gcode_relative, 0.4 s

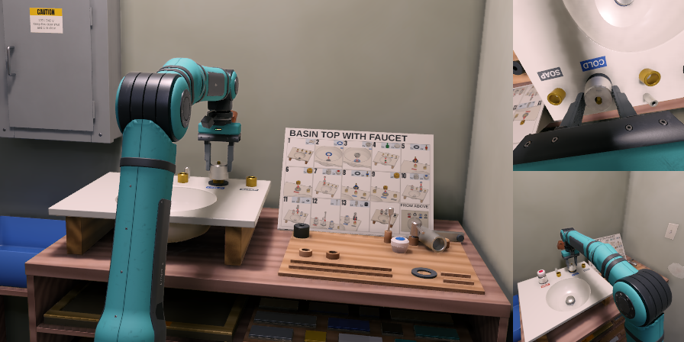R 773 -126 989, 0 0 -100, 13 99 0, 48. Base. Camera -841 -192 1328, 98 -2 -21, -2 -100 3

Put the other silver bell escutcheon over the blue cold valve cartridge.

G91 G1 X-0.4 Y0.2 Z-8.8 A0.0 B0.0 C0.0 S42.7
